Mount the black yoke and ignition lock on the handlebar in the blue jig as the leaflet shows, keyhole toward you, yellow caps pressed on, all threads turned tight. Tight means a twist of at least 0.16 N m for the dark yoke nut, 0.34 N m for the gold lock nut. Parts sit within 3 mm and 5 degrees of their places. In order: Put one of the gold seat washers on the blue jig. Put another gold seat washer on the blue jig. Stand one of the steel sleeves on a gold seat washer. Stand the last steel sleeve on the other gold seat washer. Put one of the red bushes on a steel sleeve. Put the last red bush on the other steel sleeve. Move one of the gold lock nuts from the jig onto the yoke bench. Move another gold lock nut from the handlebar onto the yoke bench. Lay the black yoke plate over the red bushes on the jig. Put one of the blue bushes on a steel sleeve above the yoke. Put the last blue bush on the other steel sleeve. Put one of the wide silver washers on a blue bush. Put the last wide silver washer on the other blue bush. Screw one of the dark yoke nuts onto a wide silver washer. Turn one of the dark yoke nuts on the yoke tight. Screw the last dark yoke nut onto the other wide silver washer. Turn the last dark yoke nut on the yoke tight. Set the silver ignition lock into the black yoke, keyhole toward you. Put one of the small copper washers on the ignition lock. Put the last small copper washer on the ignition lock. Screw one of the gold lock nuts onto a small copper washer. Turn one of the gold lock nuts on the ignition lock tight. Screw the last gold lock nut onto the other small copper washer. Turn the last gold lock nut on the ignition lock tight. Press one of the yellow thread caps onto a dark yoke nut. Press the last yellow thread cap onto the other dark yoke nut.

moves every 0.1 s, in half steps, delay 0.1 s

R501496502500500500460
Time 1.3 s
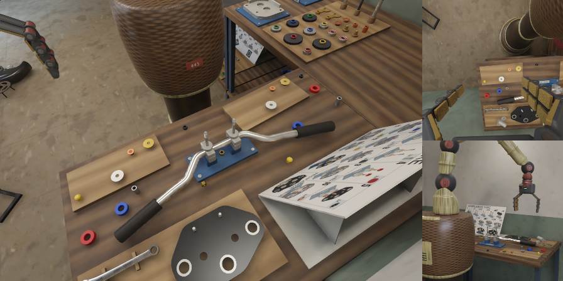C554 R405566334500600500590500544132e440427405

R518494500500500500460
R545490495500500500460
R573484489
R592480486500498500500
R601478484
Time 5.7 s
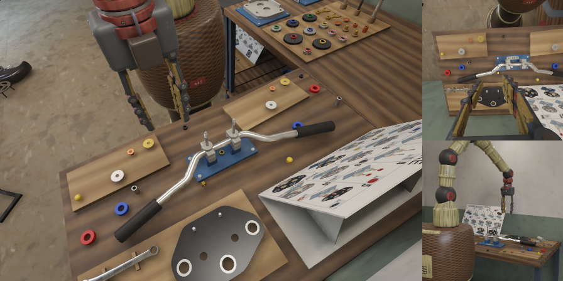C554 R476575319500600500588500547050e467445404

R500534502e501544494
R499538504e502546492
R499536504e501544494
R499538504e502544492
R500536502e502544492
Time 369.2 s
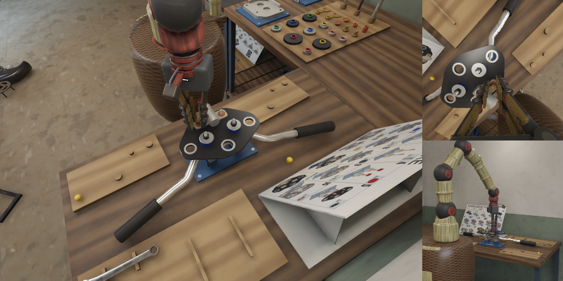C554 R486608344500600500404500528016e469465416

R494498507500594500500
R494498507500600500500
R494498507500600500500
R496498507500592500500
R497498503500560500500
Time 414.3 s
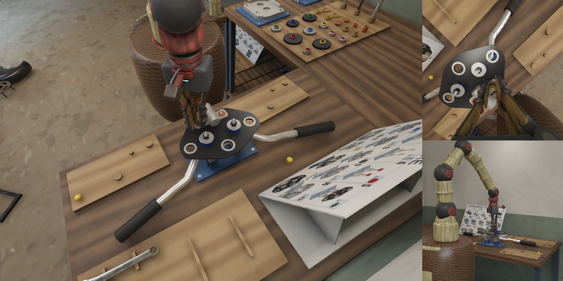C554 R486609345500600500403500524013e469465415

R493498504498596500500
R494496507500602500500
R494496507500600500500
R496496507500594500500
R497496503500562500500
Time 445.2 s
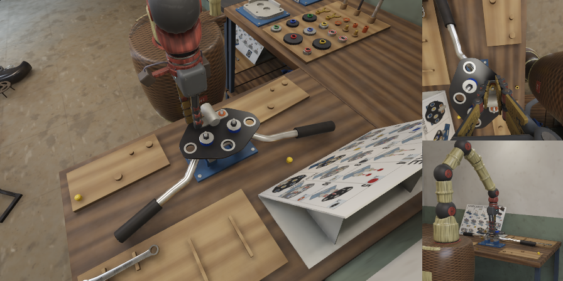C554 R484610346499600501457499591014e469465415

hold
hold
hold
R500498502500500500500
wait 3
R500496502500500500500
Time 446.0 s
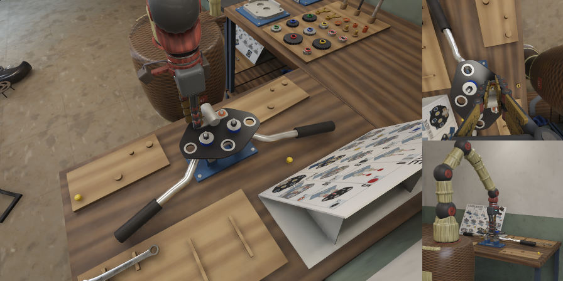C554 R484610346499600501464499593013e469464416

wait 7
R500498500498498500510
R502498500499498498504
R502496500499496498500
R502496499499488498500
R505496497498460500500
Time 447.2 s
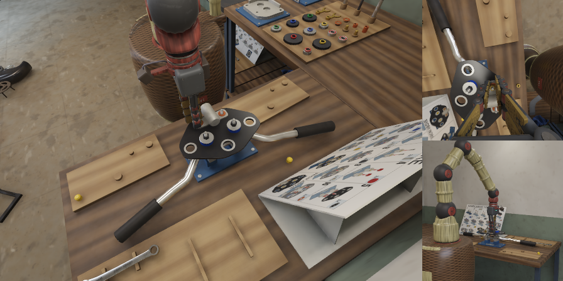C554 R484610346500600500463499593013e469464416

R505498497500430500500
R505498497500412500500
R505498497500410498500
R504496499500410498500
R504496501500416498500
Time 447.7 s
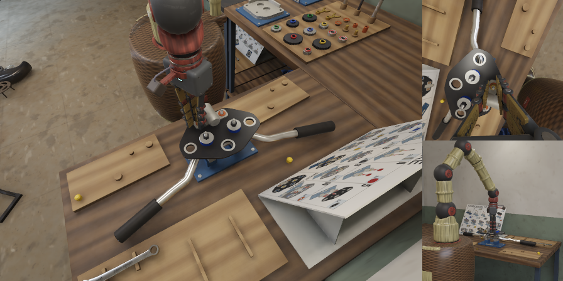C554 R486610345500600500418500557017e469465415

R502498500498446500500
hold
hold
hold
R497496503500524500500
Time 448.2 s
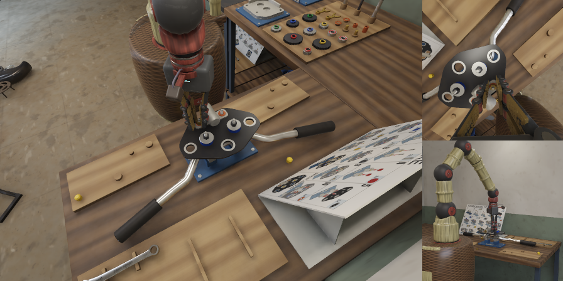C554 R486610345500600500402500521018e470465415

R495496503500544500500
R495496503500536498500
R498498501
R500498502500502500500
hold
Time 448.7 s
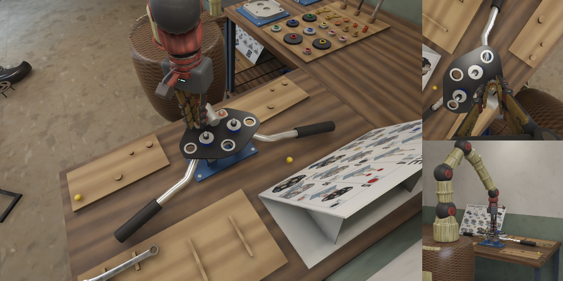C554 R486609345501600500409501541017e469465415

hold
R498496501500500500482
hold
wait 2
R500498502
hold
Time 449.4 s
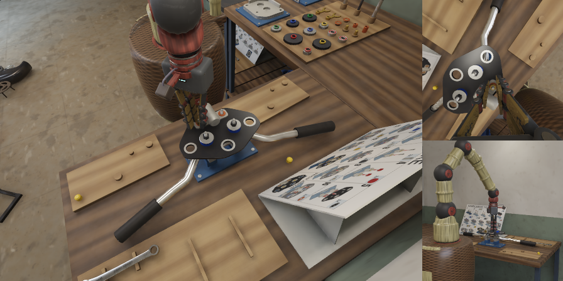C554 R486609345500600500409500541016e469465415

hold
hold
hold
hold
R500498502500502500500
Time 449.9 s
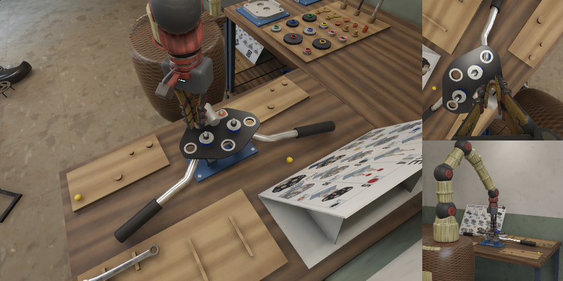C554 R486609345500600500409500541013e469465415

R500498502500512500500
R500498502500520500500
R500498502499526498500
R500498502499528498500
R500496502500528500500
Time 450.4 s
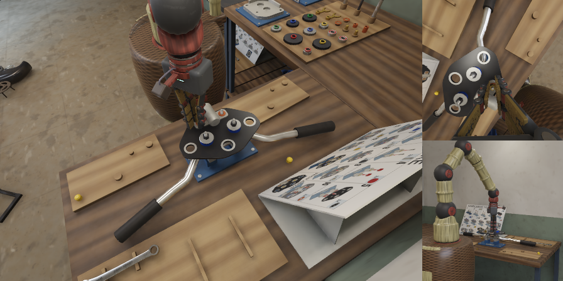C554 R485610345500600500414500552013e469465415

R500498502500528500500
R500498502500522500500
R500496502500496500500
R500496502500488500500
hold
